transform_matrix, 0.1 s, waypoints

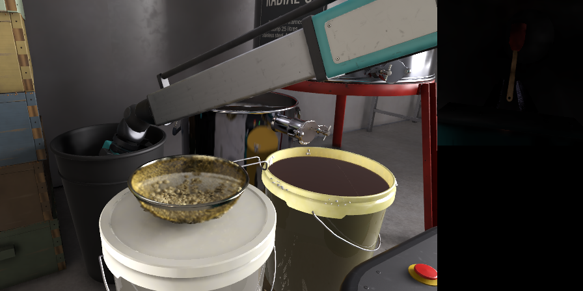R 827 467 194, 8 48 -87, -98 -12 -15, 36. Camera 20 543 632, 82 -47 -33, -49 -87 1
matrix: 0.181 -0.981 0.076 0.827 -0.867 -0.122 0.483 0.467 -0.464 -0.154 -0.872 0.194; gripper: 0.036

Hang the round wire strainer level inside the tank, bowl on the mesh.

matrix: 0.178 -0.981 0.071 0.827 -0.867 -0.122 0.482 0.467 -0.465 -0.147 -0.873 0.221; gripper: 0.040
